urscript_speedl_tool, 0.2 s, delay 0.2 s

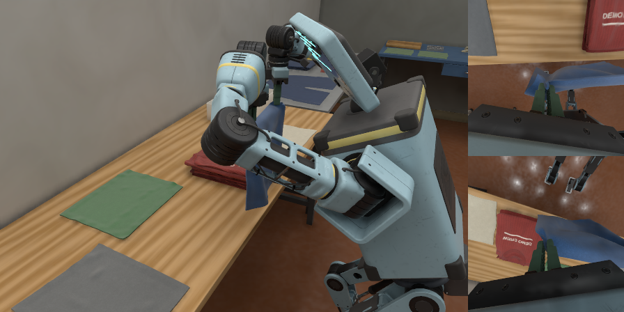R 146 430 1199, 0 100 -1, 7 -1 -100, 6. L 46 434 983, 0 100 0, 67 0 74, 6. Base. Camera 813, 0 47 88, 100 0 0

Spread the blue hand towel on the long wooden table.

speedl(in_tool([0.000, 0.000, 0.000, 0.00, 0.00, 0.00]), a=5) # right
rq_move(243) # right
speedl(in_tool([0.000, 0.000, 0.000, 0.00, 0.00, 0.00]), a=5) # left
rq_move(243) # left
set_base([0.009, 0.128, 0.00])
